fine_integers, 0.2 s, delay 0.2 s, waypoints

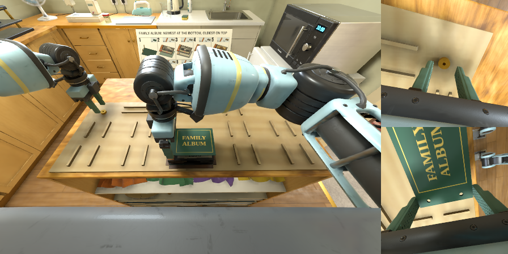R 401 61 93, 0 -2 -100, -100 -1 0, 100. L 599 403 52, 1 0 -100, 100 1 1, 42. Base. Head 0 52. Camera 183 0 437, 62 0 -79, 0 -100 0
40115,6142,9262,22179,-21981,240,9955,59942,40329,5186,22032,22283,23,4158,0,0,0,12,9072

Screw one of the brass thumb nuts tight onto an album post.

40034,6168,8472,22280,-21851,148,9450,59915,40295,5159,22069,22331,94,4158,26,-19,-7,-13,9052
